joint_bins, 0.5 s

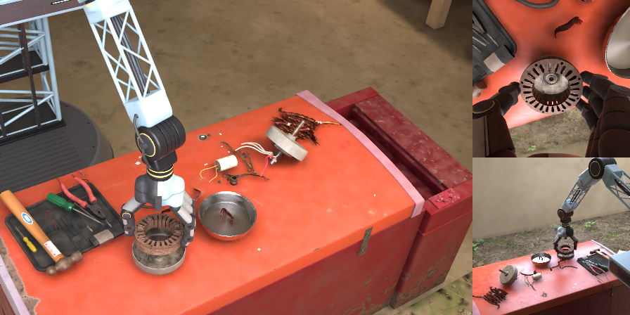R joints -8 59 2 85 -10 33 -43, 827 108 78, 7 -6 -100, 50 87 -1, 114, tips 0 -70 176, 30 62 178, 0 68 178, -30 61 179. Torso joints 416. Camera 1778 -366 1324, -59 42 -69, 53 85 7

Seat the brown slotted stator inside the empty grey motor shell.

130 132 128 122 128 130 126 166 128 128 128 128 128 128 128 128 128 128 128 128 128
